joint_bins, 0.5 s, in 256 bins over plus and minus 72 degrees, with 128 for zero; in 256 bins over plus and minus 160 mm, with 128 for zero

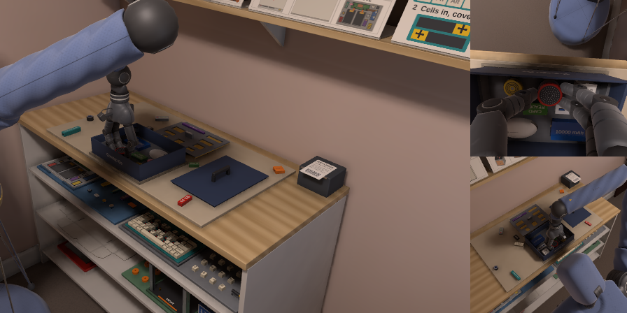R joints 127 36 -118 134 -66 18 82, 552 -140 68, 0 1 -100, -21 98 1, 38, tips 0 -31 176, 15 31 178, -15 30 178. Torso joints 498. Base. Camera 13 -1432 782, 55 69 -47, 80 -59 7

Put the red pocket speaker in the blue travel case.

127 129 128 129 129 126 129 39 128 128 128 128 128 128 128 128 128 128 128 128 128
